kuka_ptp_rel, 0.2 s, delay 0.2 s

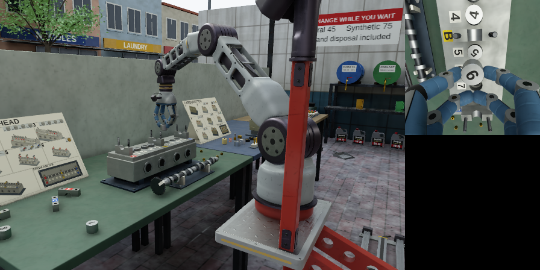R joints 23 44 65 0 71 -22, 924 -264 211, -1 0 -100, 100 -1 -1, 26, tips 18 -20 146, 18 21 146, -18 6 141, -18 -6 141. Torso joints 391. Base. Camera 63 796 441, 52 -83 -20, -85 -53 2

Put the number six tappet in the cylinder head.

PTP_REL {A1 0.12, A2 0.89, A3 0.47, A4 0.01, A5 -1.36, A6 -0.12}
GRIP(11.0)
